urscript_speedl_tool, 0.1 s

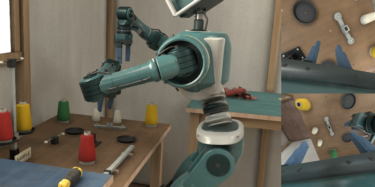R -69 218 1804, 0 100 0, -27 0 -96, 110. L -144 420 1707, -16 92 36, 79 -10 60, 40. Base. Camera 550, 1 20 98, 100 -4 0

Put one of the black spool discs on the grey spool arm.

speedl(in_tool([0.000, 0.000, 0.000, 0.00, 0.00, 0.00]), a=5) # right
rq_move(0) # right
speedl(in_tool([-0.002, 0.221, 0.173, -0.07, 0.33, 0.55]), a=5) # left
rq_move(161) # left
set_base([0.000, 0.000, 0.00])
